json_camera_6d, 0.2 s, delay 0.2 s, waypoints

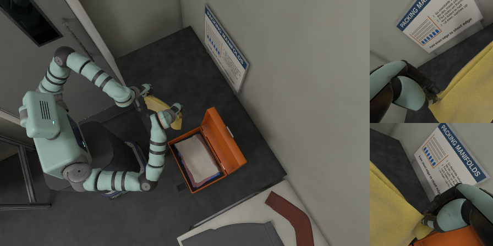R -36 -51 1124, 13 24 96, 56 -82 13, 0, tips 12 37 104, 19 47 106, 4 45 106. L -182 -145 1168, 13 24 96, -55 82 -13, 0, tips 8 -40 101, 17 -46 104, 3 -53 104. Base. Camera 1319, -7 -33 -94
{"right": {"position": [-0.036, -0.051, 1.124], "rotation": [-0.819, -0.521, 0.241, 0.559, -0.820, 0.126], "gripper": 0.000, "thumb": [0.012, 0.037, 0.104], "index": [0.019, 0.047, 0.106], "middle": [0.004, 0.045, 0.106]}, "left": {"position": [-0.182, -0.145, 1.168], "rotation": [0.822, 0.515, -0.243, -0.554, 0.822, -0.131], "gripper": 0.000, "thumb": [0.008, -0.040, 0.101], "index": [0.017, -0.046, 0.104], "middle": [0.003, -0.053, 0.104]}, "base": [0.000, 0.000, 0.000]}

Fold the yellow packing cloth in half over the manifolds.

{"right": {"position": [-0.033, -0.058, 1.128], "rotation": [-0.821, -0.516, 0.244, 0.554, -0.822, 0.129], "gripper": 0.000, "thumb": [0.014, 0.048, 0.099], "index": [0.017, 0.036, 0.102], "middle": [0.004, 0.040, 0.102]}, "left": {"position": [-0.180, -0.152, 1.172], "rotation": [0.827, 0.507, -0.243, -0.547, 0.825, -0.139], "gripper": 0.000, "thumb": [0.016, -0.058, 0.091], "index": [0.017, -0.030, 0.096], "middle": [0.004, -0.047, 0.101]}, "base": [0.007, -0.026, -0.086]}
